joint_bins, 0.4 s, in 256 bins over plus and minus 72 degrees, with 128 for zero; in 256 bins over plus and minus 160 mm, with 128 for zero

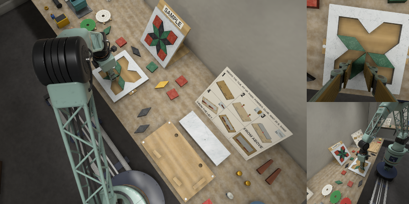R joints 32 38 108 0 35 59, 654 -391 48, 0 0 -100, -100 2 0, 37. Torso joints 55. Base. Camera 23 -239 1272, 27 -19 -94, -61 -79 -1

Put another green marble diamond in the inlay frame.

128 128 128 128 128 127 68 128 128 128 128
